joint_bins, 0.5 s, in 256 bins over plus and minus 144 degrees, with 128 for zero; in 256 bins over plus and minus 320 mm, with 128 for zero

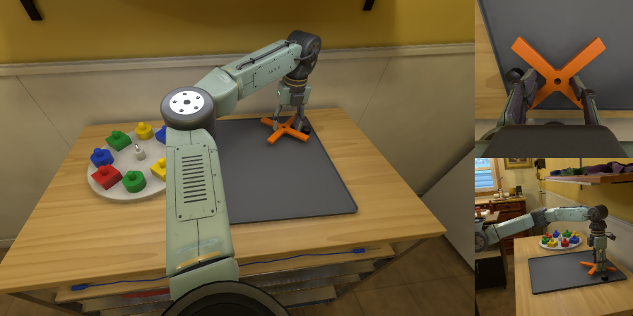R joints -11 102 88 69 -100 -97 123, 797 -249 912, 0 1 -100, 1 100 1, 61. Torso joints 616. Base. Head -7 45. Camera 237 -11 1348, 70 -9 -71, -13 -99 0

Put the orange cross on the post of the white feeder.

113 132 123 138 124 125 121 110 128 128 128 128 128 128
